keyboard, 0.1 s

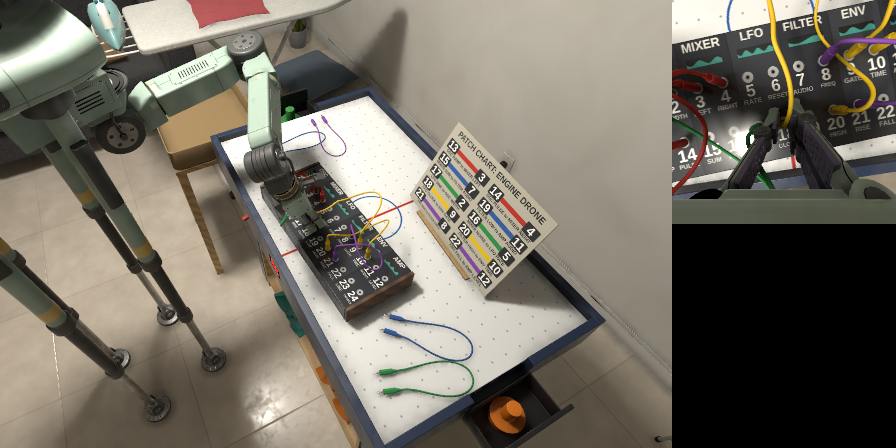R -51 822 666, 37 92 12, 33 -1 -95, 10. Base. Camera 1660, 0 78 63, 100 0 0

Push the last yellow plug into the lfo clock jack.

> r5 x9
